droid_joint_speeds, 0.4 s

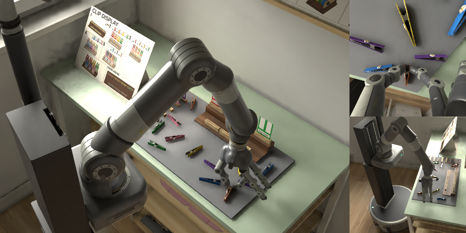R joints 19 37 12 118 -35 39 59, 494 -94 35, -10 -9 -99, 55 -83 2, 10, tips 0 -19 177, 30 125 157, 0 15 179, -30 124 157. Torso joints 730. Base. Camera -231 -852 1361, 38 61 -69, 84 -54 0

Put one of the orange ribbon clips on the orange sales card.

[0.36, -0.13, 0.37, -0.09, 0.18, 0.31, -0.52, 1.00, 0.000, 0.027, -0.010, 0.000, -0.027, 0.021, 0.000, -0.039, -0.020, 0.000, -0.026, 0.020, 0.001, 0.000, 0.000, 0.000]
